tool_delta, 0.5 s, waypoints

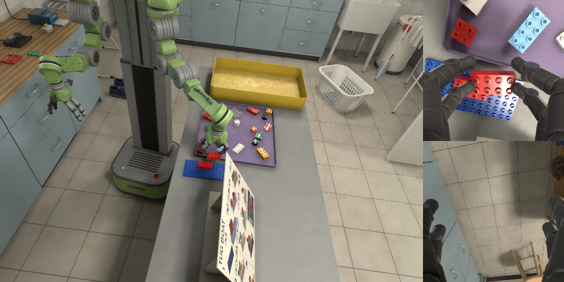R -608 937 1047, 0 100 0, 97 0 -24, 126, tips 18 -74 147, 18 74 147, -18 74 147, -18 -74 147. L 88 966 892, -3 98 20, 99 0 13, 41, tips 18 28 146, 18 -28 146, -18 -32 147, -18 31 147. Base. Camera 1044, 6 71 70, 100 -8 0

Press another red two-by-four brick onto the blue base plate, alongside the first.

R500500500500500500500 L443456497496499525501t500500500i500500500m500522494r500480494 B500500500
